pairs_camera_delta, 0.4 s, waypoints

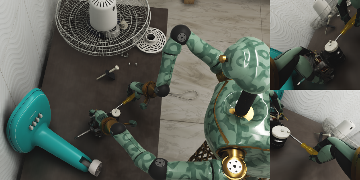R -12 31 1805, -23 55 80, -63 -71 31, 2, tips 12 31 105, 17 46 105, 4 45 105. L -133 127 1735, -15 39 91, 60 77 -23, 71, tips 4 1 103, 19 -84 106, 4 -81 105. Camera 1615, 3 -50 -86

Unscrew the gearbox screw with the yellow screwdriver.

R: position x=+0 y=-6 z=+4 grip=-2 thumb thumb_x=+2 thumb_y=+5 thumb_z=-1 index index_x=+0 index_y=-5 index_z=-2 middle middle_x=+0 middle_y=+0 middle_z=+0 | L: position x=+0 y=+2 z=+4 rotation rx=+0.3 ry=+0.1 rz=+0.2 grip=-15 thumb thumb_x=+11 thumb_y=-48 thumb_z=-10 index index_x=-2 index_y=+31 index_z=+2 middle middle_x=+0 middle_y=+17 middle_z=-1
